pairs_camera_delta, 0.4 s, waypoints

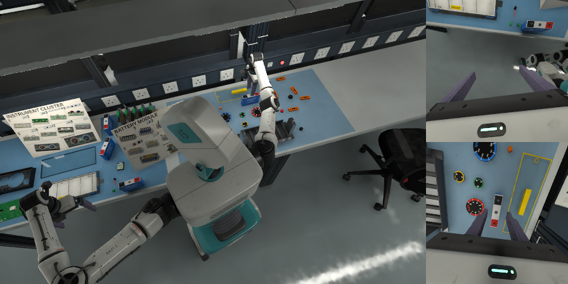R 246 -336 1459, 2 48 87, -29 -83 47, 54. L -583 322 965, 3 48 87, 86 -45 22, 128. Base. Camera 2004, -3 -48 -87

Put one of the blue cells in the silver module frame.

R: position x=+8 y=+10 z=+19 | L: position x=+1 y=+0 z=+0 | base forward=+0 left=+0 turn_left=+0.0
